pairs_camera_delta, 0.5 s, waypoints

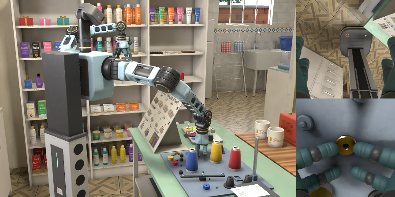R 266 297 1592, 0 97 24, 21 -24 95, 16, tips 19 -16 109, 19 17 109, -19 15 108, -19 -14 108. L -168 -245 2068, 0 97 24, 77 15 -62, 112, tips 19 66 131, 19 -66 131, -19 -66 131, -19 66 131. Base. Camera 672, -1 -97 -24

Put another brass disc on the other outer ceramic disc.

R: position x=+0 y=-21 z=+4 rotation rx=-0.2 ry=+1.8 rz=+0.3 grip=-15 thumb thumb_x=+0 thumb_y=+2 thumb_z=-1 index index_x=+0 index_y=-4 index_z=-2 middle middle_x=+0 middle_y=-2 middle_z=-2 ring ring_x=+0 ring_y=+2 ring_z=-1 | L: position x=+0 y=+0 z=+0 | base forward=+0 left=+0 turn_left=+0.0
